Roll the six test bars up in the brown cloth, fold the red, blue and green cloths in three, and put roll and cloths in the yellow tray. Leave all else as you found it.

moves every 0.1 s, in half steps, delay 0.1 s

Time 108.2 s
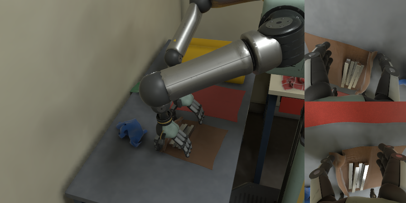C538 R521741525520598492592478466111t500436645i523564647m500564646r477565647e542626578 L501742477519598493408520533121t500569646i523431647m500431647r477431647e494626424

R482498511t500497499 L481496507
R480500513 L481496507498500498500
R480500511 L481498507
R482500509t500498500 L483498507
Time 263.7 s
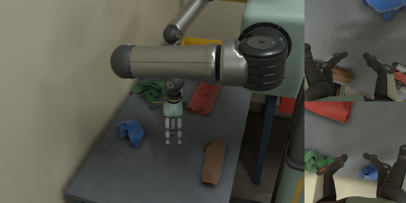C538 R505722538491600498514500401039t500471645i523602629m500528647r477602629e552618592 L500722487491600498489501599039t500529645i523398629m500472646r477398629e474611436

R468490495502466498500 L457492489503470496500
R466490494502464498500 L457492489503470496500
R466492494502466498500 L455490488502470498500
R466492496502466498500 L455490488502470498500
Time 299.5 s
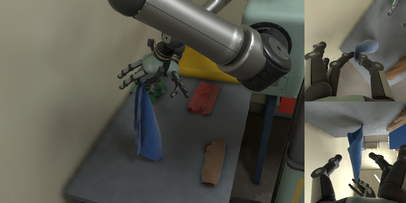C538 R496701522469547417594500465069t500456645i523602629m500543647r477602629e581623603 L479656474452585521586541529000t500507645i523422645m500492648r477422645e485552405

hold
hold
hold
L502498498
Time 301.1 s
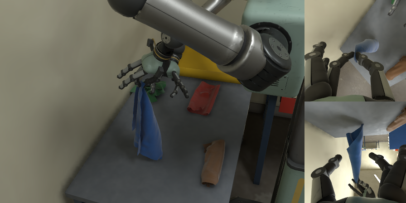C538 R496701522469547417594500465069t500456645i523602629m500543647r477602629e581623603 L479655474452585521586541529000t500507645i523422645m500492648r477422645e485552405

hold
L502496498502494498500
L502494498505486493500
L500490498506478487500
L500486498507472485500
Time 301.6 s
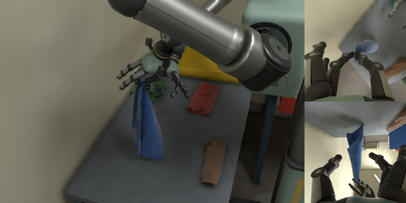C538 R496701522469547417594500465069t500456645i523602629m500543647r477602629e581623603 L479654474455588519584534541000t500507645i523422645m500492648r477422645e485552404

L500486498507468483500
L500486498507468483500
L500488498507468483500
L500490500509468483500
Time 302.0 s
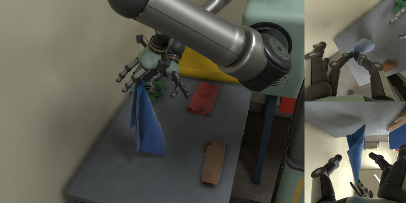C538 R496701522469547417594500465069t500456645i523602629m500543647r477602629e580623603 L479652473462591514577523560000t500506645i523422645m500492648r477422645e486552402

L500492498509466485500e501500496
L500496498506466489500e501498506
L502498498506466491500
L502498498506466489500
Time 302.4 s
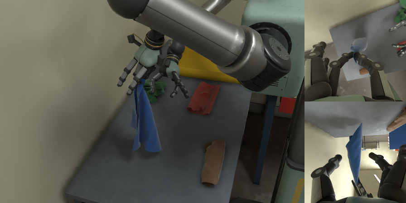C538 R496702522469547417594500465069t500456645i523602629m500543647r477602629e581623603 L479651474468594510561513578000t500506645i523422645m500492648r477422645e486552402

L500498498506466489500
L500500498506464489500
L501498496508464491500
L500498498508466491500
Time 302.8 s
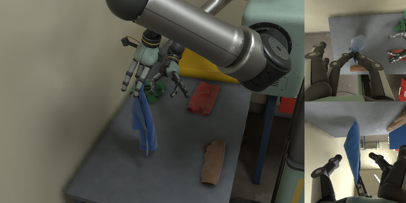C538 R496701522469547417594500465069t500456645i523602629m500543647r477602629e581623603 L479651474473596506539505592000t500506645i523422645m500493648r477422645e485554402

L502498498506466489500
L500498498506466489500e496504499
L501498496506464491500
L501498496506464491500
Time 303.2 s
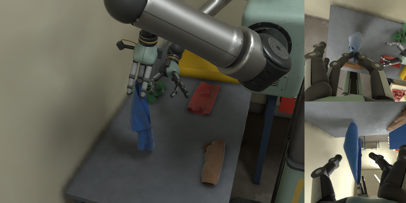C538 R496701522469547417594500465069t500456645i523602629m500543647r477602629e581623603 L479651474479598504513498599000t500506645i523422645m500493648r477422645e484554402

L502500498508466489500
L500498498508466489500e501500494
L501498496506466491500e510486500
L500498498506464491500
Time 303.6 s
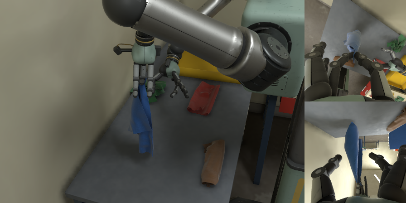C538 R496701522469547417594500465069t500456645i523602629m500543647r477602629e581623603 L478651474486599505487494599000t500506645i523422645m500493648r477422645e484554400

L502498498504464490500
L500498498504464490500
L501500496502464490500
L501500496501464492500
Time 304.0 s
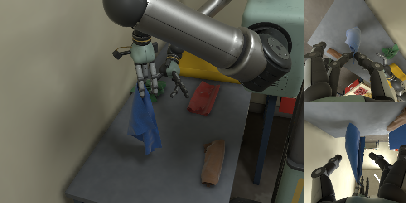C538 R496701522469547417594500465069t500456645i523602629m500543647r477602629e581623603 L479651474493600503457494590000t500506645i523422645m500493648r477422645e483556400

L500498498503464492500e498504500
L502498498503464492500
L503498496504466490500
L501498496504464490500
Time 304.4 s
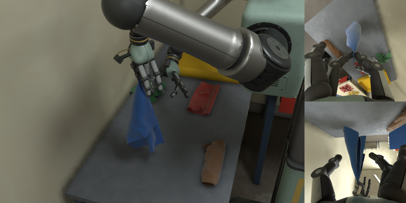C538 R496701522469547417594500465069t500456645i523602629m500543647r477602629e581623603 L479651474498600504434495575000t500506645i523422645m500493648r477422645e483557399

L498498498501464492500
L500498498501464492500
L502500498504464490500
L503500496504464490500
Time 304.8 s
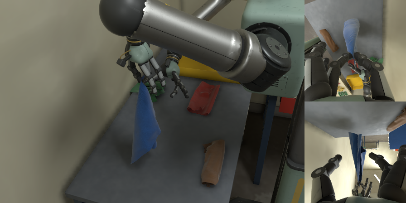C538 R496701522469547417594500465069t500456645i523602629m500543647r477602629e581623603 L478651474502600506418499558000t500505644i523422645m500493648r477422645e481560397

L501498496503464492500
L501498496501464492500
L502502498502464490500
L502506498502466490500e495512493
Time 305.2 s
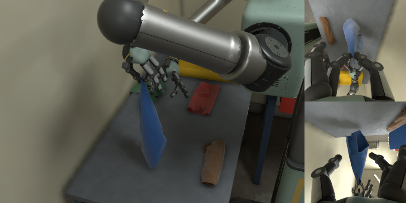C538 R496701522469547417594500465069t500456645i523602629m500543647r477602629e581623603 L479651474507599508406504534000t500505644i523422645m500493648r477422645e480563395

L500510498502466490500
L501510496502464490500
L500510498502464490500
L500510498500466490500
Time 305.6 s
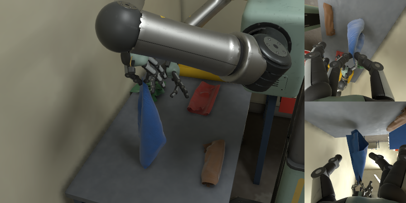C538 R496701522469547417594500465069t500456645i523602629m500543647r477602629e581623603 L478654474512599512401512505000t500505644i523422645m500493648r477422645e479567392

L500510498499472492500
L503506496501480496500
L502502498500488498500
hold
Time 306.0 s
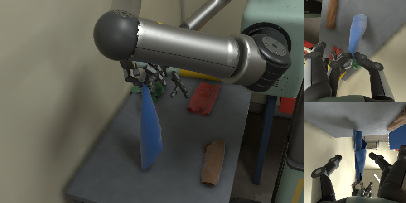C538 R496701522469547417594500465069t500456645i523602629m500543647r477602629e581623603 L478655474514598513401515492000t500505644i523422645m500493648r477422645e478569391

L502498498
hold
hold
hold
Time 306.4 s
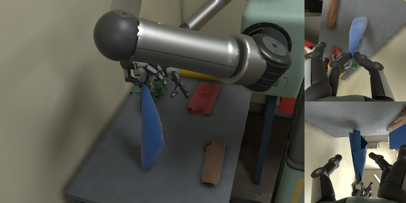C538 R496701522469547417594500465069t500456645i523602629m500543647r477602629e581623603 L478655474514598513402515492000t500505644i523422645m500493648r477422645e478569391

hold
hold
hold
hold
